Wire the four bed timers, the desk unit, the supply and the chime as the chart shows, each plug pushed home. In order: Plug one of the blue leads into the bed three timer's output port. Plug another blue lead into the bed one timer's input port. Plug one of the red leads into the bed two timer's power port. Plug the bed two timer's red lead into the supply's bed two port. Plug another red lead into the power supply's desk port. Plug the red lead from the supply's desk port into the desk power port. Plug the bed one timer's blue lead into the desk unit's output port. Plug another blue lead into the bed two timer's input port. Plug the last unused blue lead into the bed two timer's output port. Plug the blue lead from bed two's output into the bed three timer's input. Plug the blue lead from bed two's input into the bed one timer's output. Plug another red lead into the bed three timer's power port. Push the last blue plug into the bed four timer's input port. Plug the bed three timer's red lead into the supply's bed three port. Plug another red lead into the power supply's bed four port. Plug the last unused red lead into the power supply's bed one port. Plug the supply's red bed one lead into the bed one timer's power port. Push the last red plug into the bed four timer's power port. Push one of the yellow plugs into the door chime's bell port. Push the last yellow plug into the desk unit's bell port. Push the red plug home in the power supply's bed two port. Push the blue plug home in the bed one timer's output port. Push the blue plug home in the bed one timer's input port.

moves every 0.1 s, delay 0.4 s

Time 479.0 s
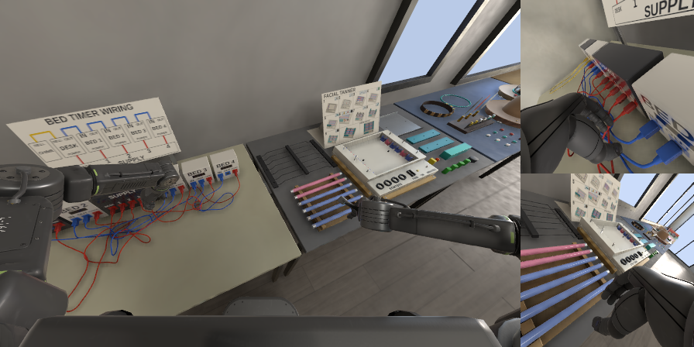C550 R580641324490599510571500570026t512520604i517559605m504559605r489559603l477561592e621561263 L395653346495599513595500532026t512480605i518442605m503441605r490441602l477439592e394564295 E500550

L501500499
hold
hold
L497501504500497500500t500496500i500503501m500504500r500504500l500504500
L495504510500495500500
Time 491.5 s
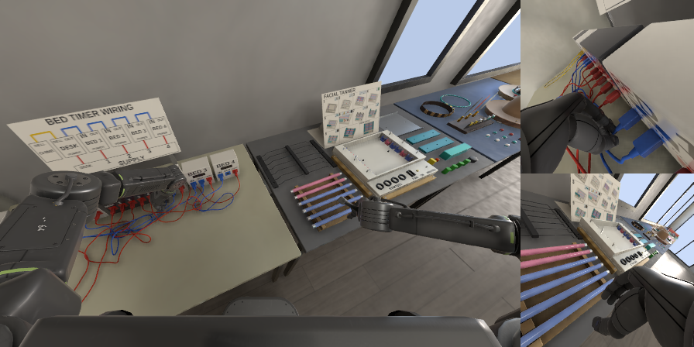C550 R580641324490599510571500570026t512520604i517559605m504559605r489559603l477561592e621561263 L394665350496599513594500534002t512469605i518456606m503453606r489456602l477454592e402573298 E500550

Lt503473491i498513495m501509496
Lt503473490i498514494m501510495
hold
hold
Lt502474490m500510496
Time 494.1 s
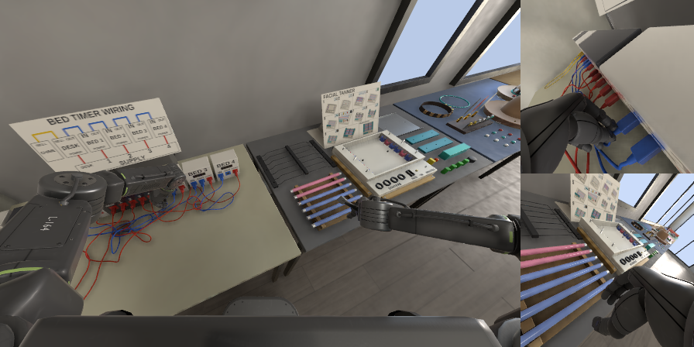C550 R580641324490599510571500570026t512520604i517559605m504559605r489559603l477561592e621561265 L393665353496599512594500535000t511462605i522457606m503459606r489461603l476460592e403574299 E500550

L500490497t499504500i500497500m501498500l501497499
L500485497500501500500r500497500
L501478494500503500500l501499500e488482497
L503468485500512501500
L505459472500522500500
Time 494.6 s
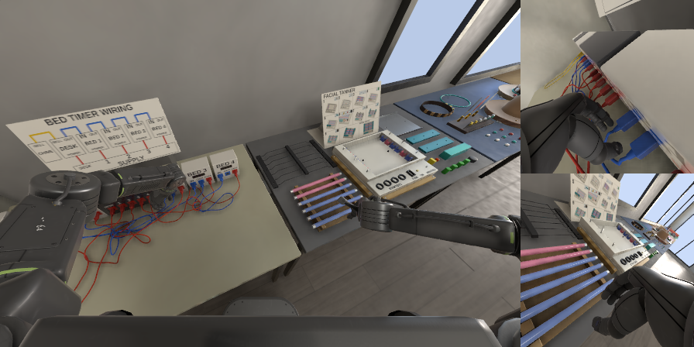C550 R580641324490599510571500570026t512520604i517559605m504559605r489559603l477561592e621561263 L394664351496599513594500534028t513481604i518441605m503439605r489444602l476441592e401573297 E500550

L508455455500534500500
L511456441500544500500
L514466433500551500500
L517478430500554499500
L518489432499553499500e461499413
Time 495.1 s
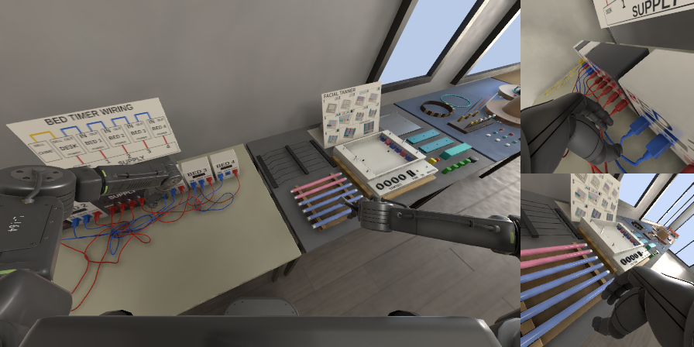C550 R580641323490599510571500570026t512520604i517559605m504559605r489559603l477561592e621561263 L394654348496599513597500525028t512481604i518441605m504440605r490441602l477439592e394565294 E500550

L517495437500549499500e471504414
L513497450500540499500e482504427
L508497463500529500500
L505498478500517500500
hold
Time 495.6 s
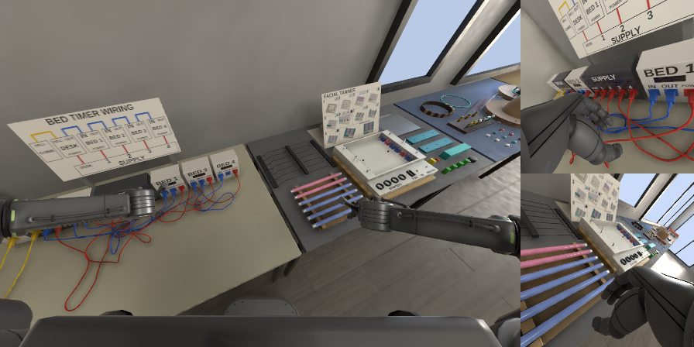C550 R580641324490599510571500570026t512520604i517559605m504559605r489559603l477561592e621561263 L399642324505599513592500461028t512481604i518441605m504441605r490441602l477439592e374556268 E500550

hold
hold
hold
hold
hold
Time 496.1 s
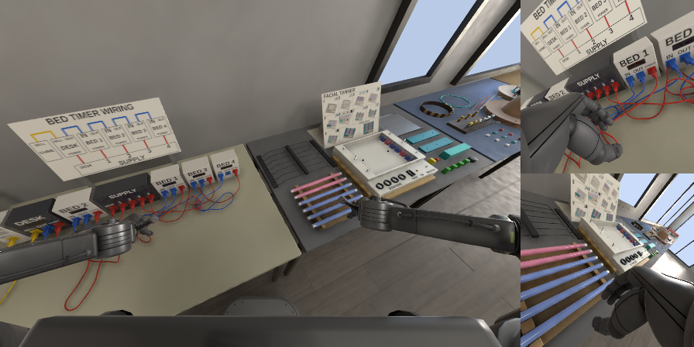C550 R580641324490599510571500570026t512520604i517559605m504559605r489559603l477561592e621561264 L403641310510599510571500430028t512481604i518441605m504441605r490441602l477439592e368556248 E500550

hold
hold
hold
hold
hold
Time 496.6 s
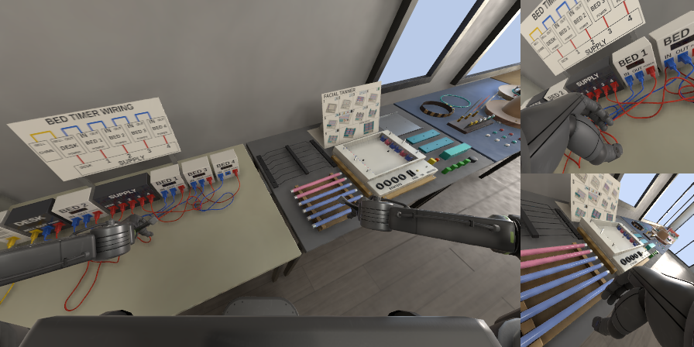C550 R580641324490599510571500570026t512520604i517559605m504559605r489559603l477561592e621561264 L403641310510599509570500429028t512481604i518441605m504441605r490441602l477439592e368556247 E500550

hold
hold
hold
hold
hold
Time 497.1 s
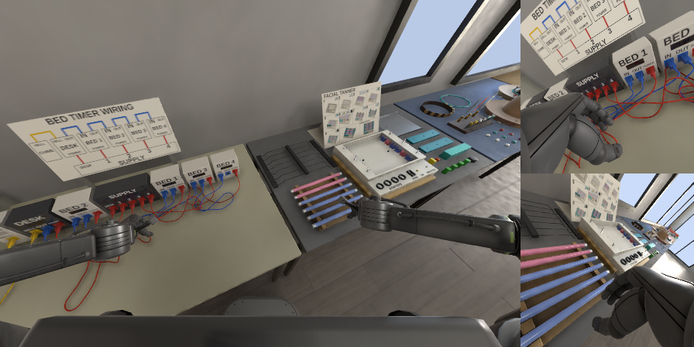C550 R580641324490599510571500570026t512520604i517559605m504559605r489559603l477561592e621561263 L403641310510599509571500429028t512481604i518441605m504441605r490441602l477439592e368556247 E500550

done
